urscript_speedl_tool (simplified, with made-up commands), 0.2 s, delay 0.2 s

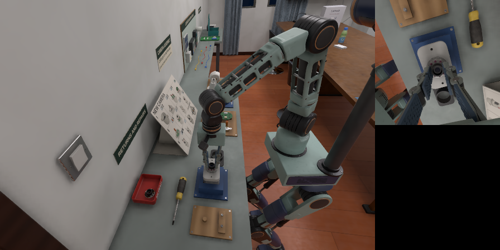R 54 593 511, 1 100 0, -99 1 16, 25. Base. Camera 731, -4 61 79, 100 7 0

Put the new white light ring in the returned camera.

speedl(in_tool([0.000, 0.000, 0.005, 0.00, 0.00, 0.00]), a=5)
rq_move(215)
set_base([0.000, 0.000, 0.00])
